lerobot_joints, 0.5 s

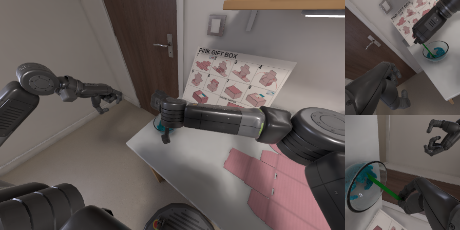R joints 97 -6 -91 93 28 -61 7, 502 243 927, 84 0 -54, 0 100 0, 0, tips 14 40 123, 22 51 125, 7 50 125, -10 43 56, -22 42 51. L joints 132 108 -99 124 93 -73 3, 369 432 953, 8 -2 -100, -96 26 -8, 22, tips 16 -21 107, 16 -73 108, 6 -44 74, -10 -40 66, -22 -39 59. Torso joints 188. Base. Head 24 38. Camera 148 39 1271, 61 32 -73, 40 -91 -6
{"right_j1.pos": 97.2, "right_j2.pos": -6.4, "right_j3.pos": -90.8, "right_j4.pos": 93.2, "right_j5.pos": 27.5, "right_j6.pos": -60.9, "right_j7.pos": 6.7, "right_grip.pos": 0, "right_thumb_x.pos": 14.3, "right_thumb_y.pos": 39.7, "right_thumb_z.pos": 123.4, "right_index_x.pos": 21.9, "right_index_y.pos": 51.1, "right_index_z.pos": 125.0, "right_middle_x.pos": 6.8, "right_middle_y.pos": 49.8, "right_middle_z.pos": 124.5, "right_ring_x.pos": -9.8, "right_ring_y.pos": 42.9, "right_ring_z.pos": 56.2, "right_little_x.pos": -22.0, "right_little_y.pos": 41.9, "right_little_z.pos": 50.7, "left_j1.pos": 132.4, "left_j2.pos": 107.8, "left_j3.pos": -99.1, "left_j4.pos": 124.0, "left_j5.pos": 92.6, "left_j6.pos": -72.8, "left_j7.pos": 3.0, "left_grip.pos": 23, "left_thumb_x.pos": 16.4, "left_thumb_y.pos": -21.1, "left_thumb_z.pos": 106.7, "left_index_x.pos": 16.4, "left_index_y.pos": -72.9, "left_index_z.pos": 108.1, "left_middle_x.pos": 6.4, "left_middle_y.pos": -43.7, "left_middle_z.pos": 73.8, "left_ring_x.pos": -9.9, "left_ring_y.pos": -40.4, "left_ring_z.pos": 65.9, "left_little_x.pos": -21.5, "left_little_y.pos": -38.7, "left_little_z.pos": 59.4, "t1.pos": 188.5, "forward.pos": 0.0, "left.pos": 0.0, "turn_left.pos": 0.0, "pan.pos": 23.9, "tilt.pos": 38.4}

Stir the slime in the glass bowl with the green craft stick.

{"right_j1.pos": 96.9, "right_j2.pos": -2.9, "right_j3.pos": -90.6, "right_j4.pos": 100.7, "right_j5.pos": 26.4, "right_j6.pos": -64.6, "right_j7.pos": 8.5, "right_grip.pos": 0, "right_thumb_x.pos": 14.7, "right_thumb_y.pos": 65.9, "right_thumb_z.pos": 111.2, "right_index_x.pos": 19.8, "right_index_y.pos": 38.3, "right_index_z.pos": 119.8, "right_middle_x.pos": 4.4, "right_middle_y.pos": 35.8, "right_middle_z.pos": 115.6, "right_ring_x.pos": -9.9, "right_ring_y.pos": 43.1, "right_ring_z.pos": 56.1, "right_little_x.pos": -21.3, "right_little_y.pos": 41.1, "right_little_z.pos": 51.3, "left_j1.pos": 132.4, "left_j2.pos": 107.8, "left_j3.pos": -99.1, "left_j4.pos": 124.0, "left_j5.pos": 92.6, "left_j6.pos": -72.8, "left_j7.pos": 3.0, "left_grip.pos": 23, "left_thumb_x.pos": 16.3, "left_thumb_y.pos": -21.1, "left_thumb_z.pos": 106.7, "left_index_x.pos": 16.4, "left_index_y.pos": -72.9, "left_index_z.pos": 108.1, "left_middle_x.pos": 6.4, "left_middle_y.pos": -43.7, "left_middle_z.pos": 73.9, "left_ring_x.pos": -9.9, "left_ring_y.pos": -40.4, "left_ring_z.pos": 65.4, "left_little_x.pos": -21.3, "left_little_y.pos": -38.7, "left_little_z.pos": 59.4, "t1.pos": 188.4, "forward.pos": 0.0, "left.pos": -0.1, "turn_left.pos": 0.0, "pan.pos": 23.8, "tilt.pos": 38.4}
